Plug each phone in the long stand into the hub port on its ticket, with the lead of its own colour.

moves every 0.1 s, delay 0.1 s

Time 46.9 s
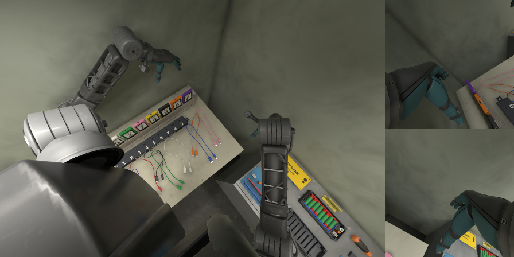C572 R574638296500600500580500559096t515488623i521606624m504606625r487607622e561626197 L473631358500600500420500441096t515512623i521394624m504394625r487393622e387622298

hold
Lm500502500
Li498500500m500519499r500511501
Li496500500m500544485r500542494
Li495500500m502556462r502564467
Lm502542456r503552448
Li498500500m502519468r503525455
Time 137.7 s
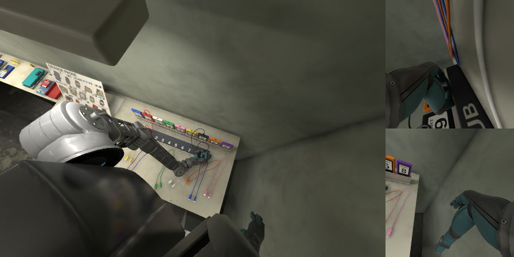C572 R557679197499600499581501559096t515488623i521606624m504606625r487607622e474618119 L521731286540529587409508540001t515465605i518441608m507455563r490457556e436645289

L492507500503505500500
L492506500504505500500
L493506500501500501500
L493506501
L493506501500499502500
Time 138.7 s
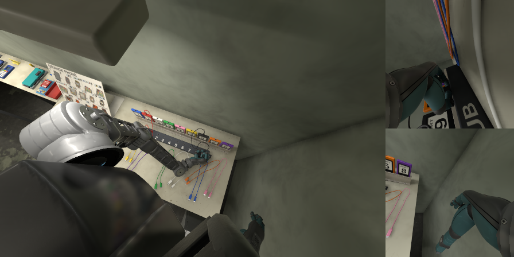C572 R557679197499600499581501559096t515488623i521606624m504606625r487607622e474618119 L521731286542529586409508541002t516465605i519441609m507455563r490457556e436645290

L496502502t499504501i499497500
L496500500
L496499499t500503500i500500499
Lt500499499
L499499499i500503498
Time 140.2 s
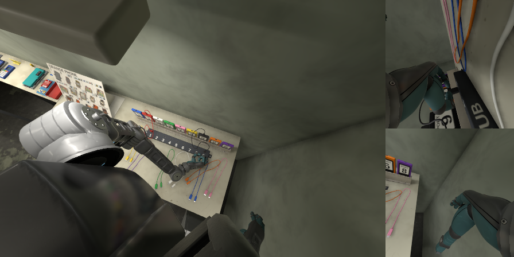C572 R557679197499600499581501559096t515488623i521606624m504606625r487607622e474618119 L514727278537539584407510536006t515468605i518438607m507456565r490458558e428644291

L485489484482494501500i499494500m500501507r500502507e481494509
L482490484483494501500m500500506r500501505e481494509
L479491484483494501500
L476492483482494501500t500501500
L474492483482494501500r500500501
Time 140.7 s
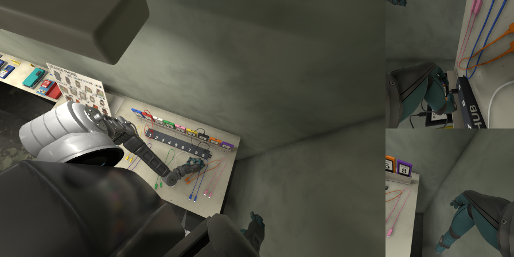C572 R557679197499600499581501559096t515488623i521606624m504606625r487607622e474618119 L504722269528565571404517522013t517473607i517432607m507457574r490460565e417640295

L471493482483494501500
L469494482483494501500
L466495482482493501500e479489506
L464497482482493501500e480488507
L462498482483494501500
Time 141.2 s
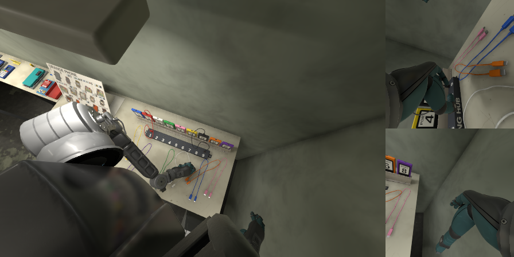C572 R557679197499600499581501559096t515488623i521606624m504606625r487607622e474618119 L487720259519585549402519505014t517473607i517432607m507457574r490460566e405635298

L460499481483494501500
L459501482482494501500
L459503482482494501500
L459505483483494501500
L460506484483494501500
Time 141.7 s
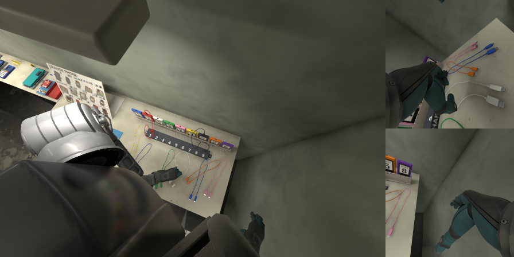C572 R557679197499600499581501559096t515488623i521606624m504606625r487607622e474618119 L466721249513597522402516488014t517473607i517432607m507457574r490460566e395628300

L460508485482494502500
L462510486482494502500e492490507
L465512487482494501500e495492506
L469514489483494501500e497495504
L471517491484494501500
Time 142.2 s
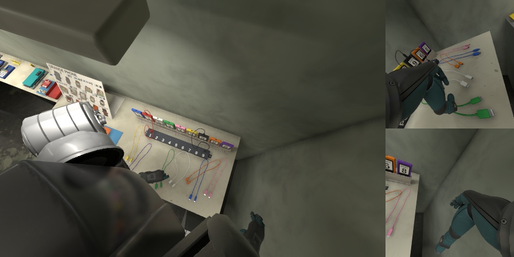C572 R557679197499600499581501559096t515488623i521606624m504606625r487607622e474618119 L447727240510599492404507474014t517473607i517432607m507457574r490460566e391623303

L476520493486495501500
L484520495491497501500
L492517497
L497511498
hold
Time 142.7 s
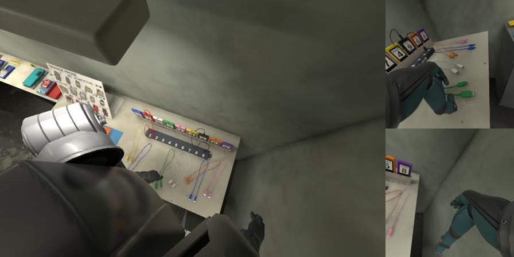C572 R557679197499600499581501559096t515488623i521606624m504606625r487607622e474618119 L440735237509597479405502469014t517473607i517432607m507457574r490460566e391625301

hold
hold
hold
L499503496500501500500
L497507491500502500500
L497513488500503500500
